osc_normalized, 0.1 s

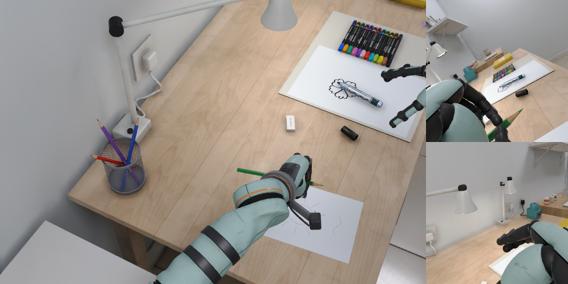R 494 -23 283, 35 69 -63, 93 -36 12, 81, tips 13 -10 103, 18 89 104, 3 90 105. L 483 114 110, 12 -43 -90, -78 52 -35, 0, tips 15 -30 90, 16 -45 91, 5 -37 53. Camera 3 440 910, 61 -18 -77, -30 -95 -1

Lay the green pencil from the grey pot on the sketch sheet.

[0.000, 0.000, 0.000, 0.000, 0.000, 0.000, -1.00, 0.000, 0.000, 0.000, 0.000, 0.000, 0.000, 0.000, 0.000, 0.000, -0.040, -0.086, -0.082, 0.079, 0.021, -0.069, 1.00, 0.000, 0.000, 0.000, 0.000, 0.000, 0.000, 0.000, 0.000, 0.000]
